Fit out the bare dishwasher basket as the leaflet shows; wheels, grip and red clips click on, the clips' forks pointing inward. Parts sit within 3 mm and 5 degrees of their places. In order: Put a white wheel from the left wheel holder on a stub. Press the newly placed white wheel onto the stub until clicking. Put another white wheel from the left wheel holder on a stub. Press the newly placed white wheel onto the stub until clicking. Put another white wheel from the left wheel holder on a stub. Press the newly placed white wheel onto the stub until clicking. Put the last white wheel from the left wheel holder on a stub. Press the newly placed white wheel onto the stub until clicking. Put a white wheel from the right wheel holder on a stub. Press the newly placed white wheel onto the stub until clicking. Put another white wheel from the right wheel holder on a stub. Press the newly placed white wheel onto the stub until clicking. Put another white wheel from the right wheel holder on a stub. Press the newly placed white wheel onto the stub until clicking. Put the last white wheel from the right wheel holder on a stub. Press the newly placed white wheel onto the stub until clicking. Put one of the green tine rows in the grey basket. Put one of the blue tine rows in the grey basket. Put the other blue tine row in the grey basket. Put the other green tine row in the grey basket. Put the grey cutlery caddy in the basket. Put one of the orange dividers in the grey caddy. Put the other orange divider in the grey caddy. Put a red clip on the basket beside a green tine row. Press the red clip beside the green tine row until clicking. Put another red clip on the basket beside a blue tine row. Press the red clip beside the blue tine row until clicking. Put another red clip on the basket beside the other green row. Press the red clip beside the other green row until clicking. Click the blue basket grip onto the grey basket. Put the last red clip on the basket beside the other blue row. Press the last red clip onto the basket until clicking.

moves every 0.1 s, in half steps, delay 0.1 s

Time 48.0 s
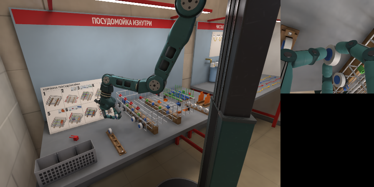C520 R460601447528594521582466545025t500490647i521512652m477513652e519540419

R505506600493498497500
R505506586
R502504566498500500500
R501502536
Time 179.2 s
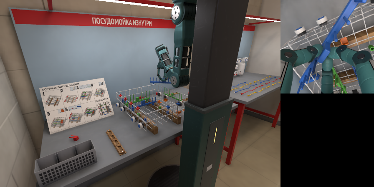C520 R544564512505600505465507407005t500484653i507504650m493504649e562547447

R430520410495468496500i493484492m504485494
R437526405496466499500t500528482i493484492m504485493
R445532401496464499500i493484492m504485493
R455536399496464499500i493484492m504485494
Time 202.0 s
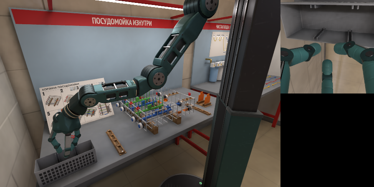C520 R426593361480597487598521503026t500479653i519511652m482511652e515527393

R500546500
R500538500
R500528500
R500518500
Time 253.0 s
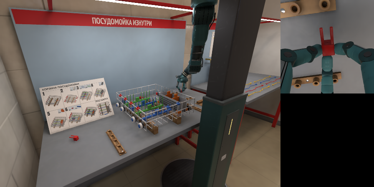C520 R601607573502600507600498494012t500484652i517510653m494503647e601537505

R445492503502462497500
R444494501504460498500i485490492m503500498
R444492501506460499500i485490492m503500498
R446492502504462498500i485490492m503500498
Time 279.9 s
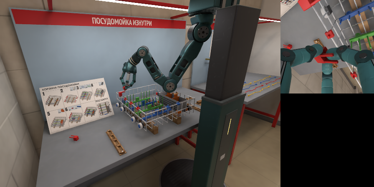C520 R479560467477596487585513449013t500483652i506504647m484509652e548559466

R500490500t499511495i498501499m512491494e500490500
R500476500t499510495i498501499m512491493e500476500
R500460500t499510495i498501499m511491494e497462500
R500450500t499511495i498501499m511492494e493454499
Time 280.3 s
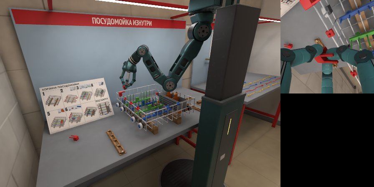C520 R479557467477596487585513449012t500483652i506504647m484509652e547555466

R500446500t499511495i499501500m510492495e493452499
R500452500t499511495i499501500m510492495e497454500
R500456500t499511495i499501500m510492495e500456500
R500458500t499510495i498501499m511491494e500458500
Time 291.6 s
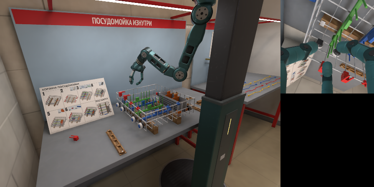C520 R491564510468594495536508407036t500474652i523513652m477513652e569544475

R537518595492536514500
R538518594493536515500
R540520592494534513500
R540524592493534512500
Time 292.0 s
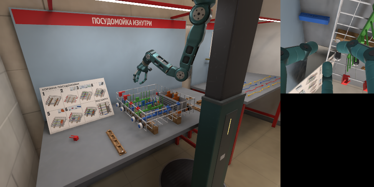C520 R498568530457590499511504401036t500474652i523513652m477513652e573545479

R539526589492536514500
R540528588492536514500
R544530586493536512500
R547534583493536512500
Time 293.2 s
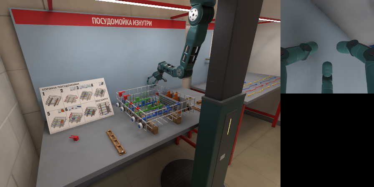C520 R530592578440577523441477423036t500474652i523513652m477513652e579543490

R562552544491534511500
R553544539491530508500
R539532528493520505500
R517514514498510503500
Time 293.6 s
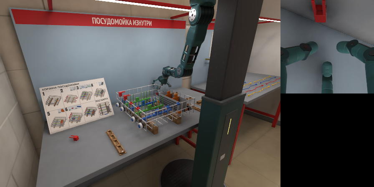C520 R542603587440573532428467439036t500474652i523513652m477513652e581542496

R503504502
hold
hold
hold
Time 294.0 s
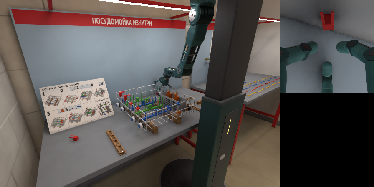C520 R543604588440573533427466441036t500474652i523513652m477513652e581542496

R501518498500492500500
R501536498500486500500
R501544498500490500500
R500540500
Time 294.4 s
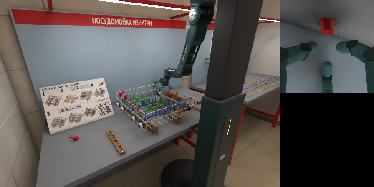C520 R543609587438573529430466437036t500474652i523513652m477513652e581541499

R500532500
R500522500
R500512500
hold
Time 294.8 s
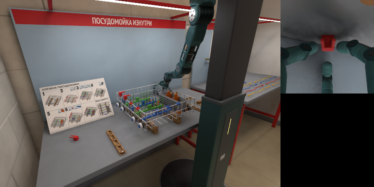C520 R543615587438573529430466437036t500474652i523513652m477513652e580540501

hold
Rt500502500i498499500m502499500
Rt500508500i493496500m507496500
Rt500512500i490494500m510494500
Rt500502499i497498499m504498499
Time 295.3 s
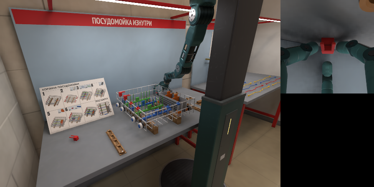C520 R543615587438573529430466437028t500478652i520511653m481511653e580539501

Rt500505497i492495496m508496496
Rt500508496i488493493m510494494
Rt500511496i488493494m511494494
R500494500
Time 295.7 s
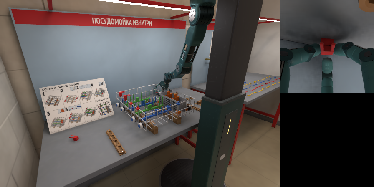C520 R543615587438573529430466437015t500481651i516509651m491505648e580540501

R500488500
R500482500i488493494m501499500
R500480500
R500478500
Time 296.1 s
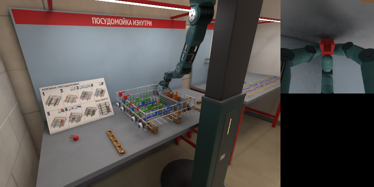C520 R543612587438573529430466437012t500482652i516509651m495503646e581540499

R500478500
R498486499
hold
R500500500
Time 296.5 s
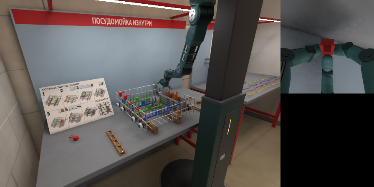C520 R543609587438573529430466437012t500482652i516509651m495503647e581541498

hold
R497496498500498500500i489493495m501499499
R480476484500494500500
R460452466500490500500
R445434454501486498500
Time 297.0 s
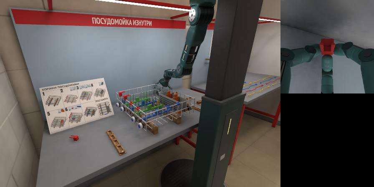C520 R540606585437573527432466435012t500482652i516509652m495503647e581542495

R440428447501484498500
R438426446500482500500
R439428445500482500500
R441430439500480500500i489492495m501498499
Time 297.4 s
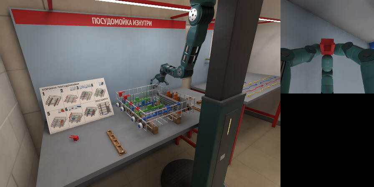C520 R528590574436574521439467427012t500482652i516509652m495503647e579544488

R443434433500480500500i489492495m502498499
R448442424499482502500i489492494m502498498
R453450415499482502500i489492494m502498498
R459458407500480500500i489492494m502498498
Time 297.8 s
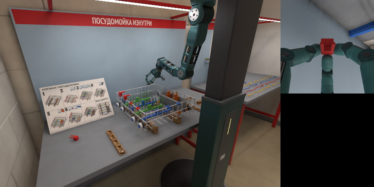C520 R516577559434574512449468420012t500482652i516509652m495503647e579545482

R463464405500480500500i490492494m502498498
R467470403500482500500i490492494m502498499
R469476400499482502500i490492494m502498498
R469482397499480502500i490492494m502497498
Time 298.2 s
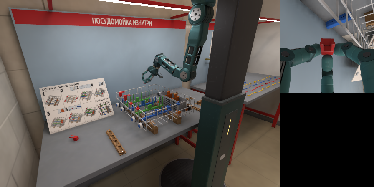C520 R509570538433574504460469414012t500482652i516509652m495503646e582546474

R472488397500480500500i490492494m502497498
R473492395500480500500i490492494m502497498
R474494393500480500500i490492494m502497498
R474496393499480502500i490492494m502497498
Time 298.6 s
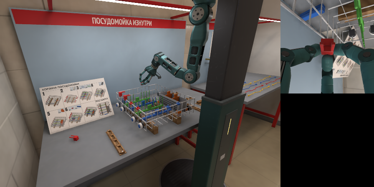C520 R503567516433574495472469409012t500482652i516509652m495503646e586547468

R476498395499480502500i490492494m502497498
R478500396499480502500i490492494m502497498
R477500393500480500500i490492495m502497498
R477500393500480500500i490492495m502497498
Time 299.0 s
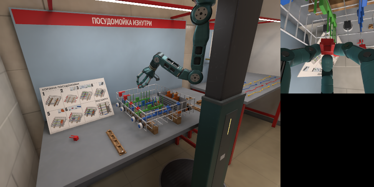C520 R498567493434574486485469406012t500482652i516509652m495503646e590547467

R476502395500480500500i490492495m502497498
R474504393497480500500i490491494m502497498
R473506395497480500500i490491494m502497498
R470508395499480502500i490491494m502497498
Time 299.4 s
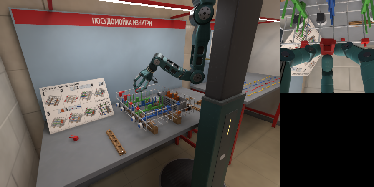C520 R493568470437574477499469405012t500482652i516509652m495503646e588547467

R471510398500482500500i491491495m502497498
R472510409500484500500i491491495m502496498
R477510429500486500500i491491495m502496498
R487506459i491491495m502496498
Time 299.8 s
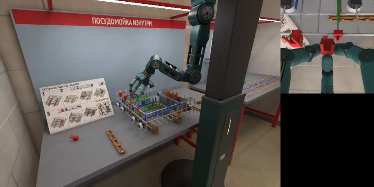C520 R487570450440574470510470405012t500482652i516509652m495503646e582547465

Ri491491495m502496498
Ri491491494m502496497
Ri491491494m502496497
Ri491491494m502496497
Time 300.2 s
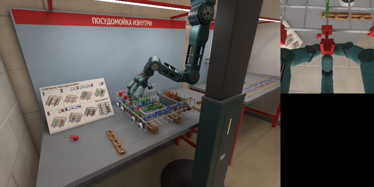C520 R486570446441574468512470406012t500482652i516509652m495503646e581547465

Ri491491495m502496498
R497500500500498497500i491491495m502496498
R497502500501498493500i491491495m502496498
R496504502502500491500i491491495m502496498
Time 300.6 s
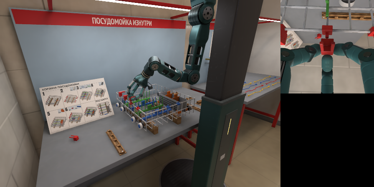C520 R485570446442575468513469406012t500482652i516509652m495503646e580546465

R499506502i491491495m502496498
R500506500i491491495m502496498
R501508498i491491495m502496498
R500508500i491491495m502496498
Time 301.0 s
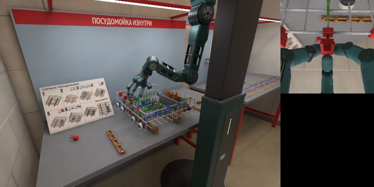C520 R485572447444577468512470405012t500482652i516509652m495503646e579546464

R500508500i491491495m502496498
R500508500i491491495m502496498
R500504500i491491495m502496498
Ri491491495m502496498
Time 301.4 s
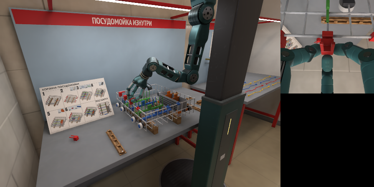C520 R485573446444577468512470405012t500482652i516509652m495503646e579546465

Ri492491495m502496498
Ri492491495m502496498
Rt500505498i496495498m501498499
Rt500499500i499500500m500500499
Ri501500500m499501500
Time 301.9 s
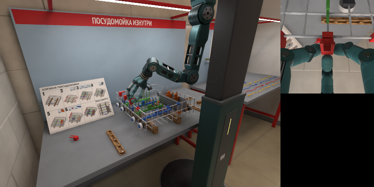C520 R485573447444577468512470405013t500481652i516509652m495503646e579546465

Rt500498500i501501500m498501500
Rt500498500i502501500m497501501
Rt500498500i502501500m497502501
Rt500495500i505503500m490506503
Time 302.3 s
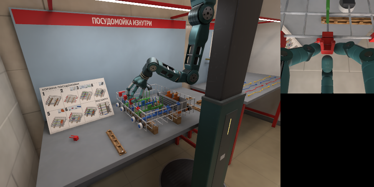C520 R485573447444577468512470405018t500478652i518511652m493504647e579546465

Rm488507504
Rm489507504
Rm492505503
R500488500m495503502
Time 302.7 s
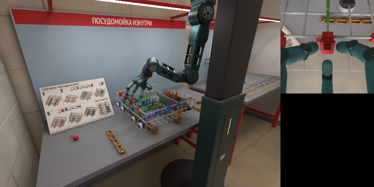C520 R485573447444577468512470405033t500474652i523513652m480511651e579546465

R500466500
R500462500505494494500
R498480499514486486500
R497496500519480479500t500504500i496498500m503498501
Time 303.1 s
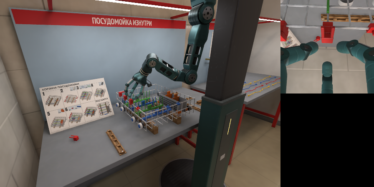C520 R485568447449581469515473405035t500474652i523513652m478513652e574546463

R497502500521476476500
R498502499521476476500t500504500i496498500
R498504499521476476500t500504500i496498500m505497500
R498504499521478476500t500504500i496498500m505497500
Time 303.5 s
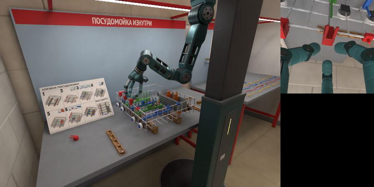C520 R485569447469592476527484405027t500479652i519511652m481511653e564543460

R498502499521478476500t500504500i496498500m505497500
R498502499523478477500t500504501i496497500m505497500
R498502499521476476500t500504501i496497500m505497500
R498502499516482482500t500505500i496497500m505497500
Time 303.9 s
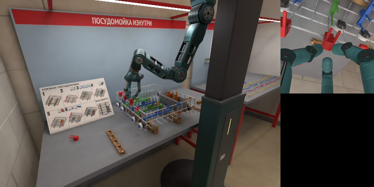C520 R486569447489599488541493409015t500484653i514508653m487507653e556540456

R500500500509492492500t500506500i495497500m505497500
R502500501501498498500t500506500i495497500m505497500
Rt500505500i495497500m505497500
Rt500506500i495497500m505497500
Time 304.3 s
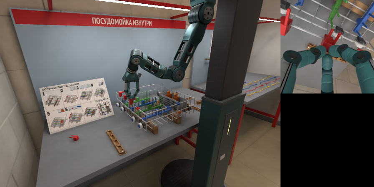C520 R486569447493599491544495411002t500491653i509505653m493504653e554539456

R500500500500500500500i495497499m504498499
R498506499t500505498i495497497m506496496
R498514499t500506497i494496497m508496496
R501522498
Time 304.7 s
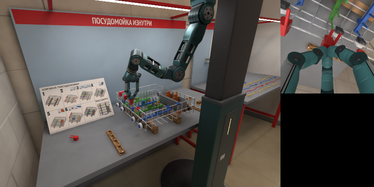C520 R486571447493599491544495411000t500493653i507504653m493504654e555539456

R503526500t500507497i492495496m509495495
R503536500t500511494i487492492m514492491
R501542498t500513493i484491490m517490489
R501544498
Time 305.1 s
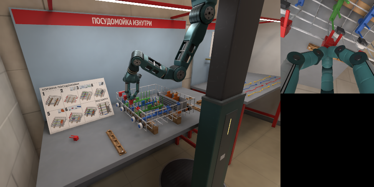C520 R486571447491599491544496410000t500494652i506504652m494503653e555539456

hold
hold
R501522498
R498498499t500512494i486492491
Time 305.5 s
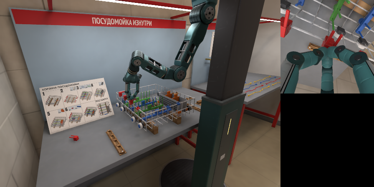C520 R486571447491599491544496410000t500494652i506504652m494503653e555539456

R488466499t500503497i494496495m507496494
R471434498t500487499i510506499m491505498
R448430498t500476500i520512500m479512499
R424446499t500477501i521512501m479512500
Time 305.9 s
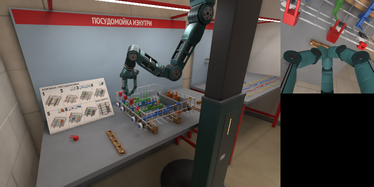C520 R480561446493599491544495411014t500483652i513507651m488507651e546535454

R407462498t500485501
R401472496
R413480498
R433484498
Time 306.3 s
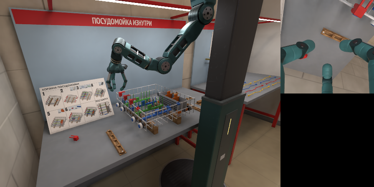C520 R460555446494599491544494411048t500468653i528516652m473516652e530522451

R467490500
R492494501
hold
R500500500
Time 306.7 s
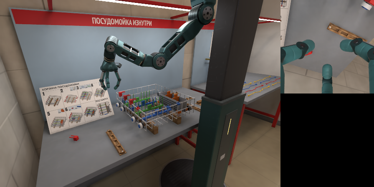C520 R456553446493599491544494411048t500468653i528516652m472516652e527519451

hold
hold
hold
R503508500e500510500
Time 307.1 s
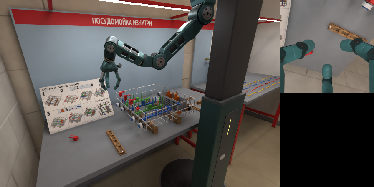C520 R456553446493599491544495411048t500468653i528516652m472516652e527519451

R503524500e500524500
R500540500e502538501
R499552502e502546501
R499554502e502548501
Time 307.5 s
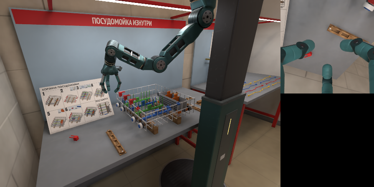C520 R456561446493599491544495411048t500468653i528516652m472516652e527526451

R500550500e502546501
R500542500e500542500
R503540500e500542500
R500540500e500542500
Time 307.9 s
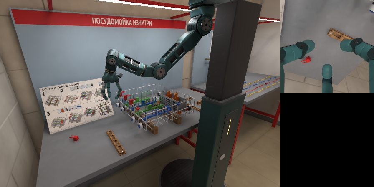C520 R456571446493599491544495411048t500468653i528516652m472516652e528535451

R500536500e498542499
R500522500e496532499
hold
R500500500
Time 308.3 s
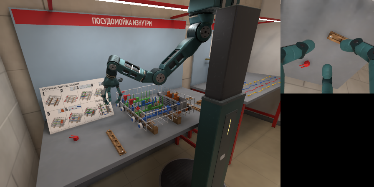C520 R456576446493599491544495411048t500468653i528516652m472516652e527542451

hold
hold
hold
R496500512495510503500
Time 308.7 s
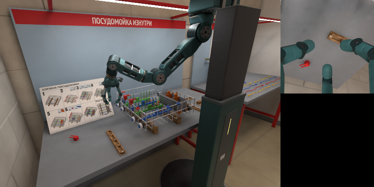C520 R456576446493599491544495411048t500468653i528516652m472516652e527542451

R491498521487522507500
R488496529483530509500
R487496533481532511500
R487496533481532511500
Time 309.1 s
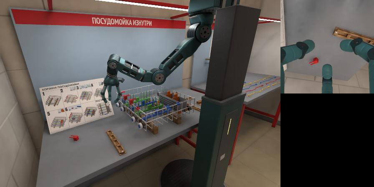C520 R453575451484597482527487405048t500468653i528516652m472516652e527542456

R487498533481532511500
R487496533483532512500
R488496531481532511500
R488496531481532511500
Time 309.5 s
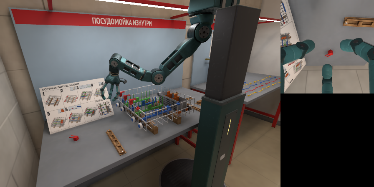C520 R450574457471592474506475403048t500468653i528516652m472516652e528544461

R488498531481532511500
R488496531483532509500
R490496533483532509500
R490496533481532511500
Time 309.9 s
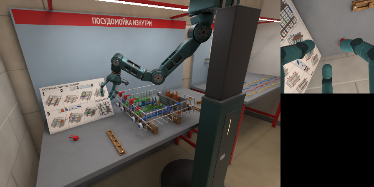C520 R447573464458586471486462408048t500468653i528516652m472516652e529545466

R491498531481532511500
R491496531481532511500
R491496531481532511500
R491496531483532509500
